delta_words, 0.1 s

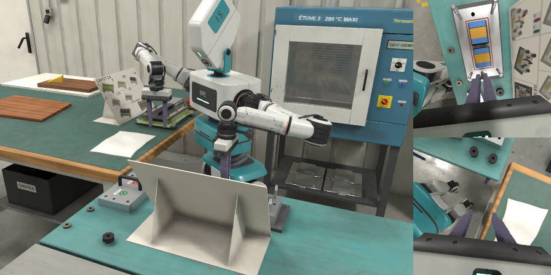R -219 556 1568, 0 100 0, -98 0 19, 57. L 74 615 1145, 0 100 0, -37 0 -93, 9. Base. Camera 1622, 1 37 93, 100 -1 0

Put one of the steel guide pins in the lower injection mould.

L down 4 tipaway 0 close 8 B500500500
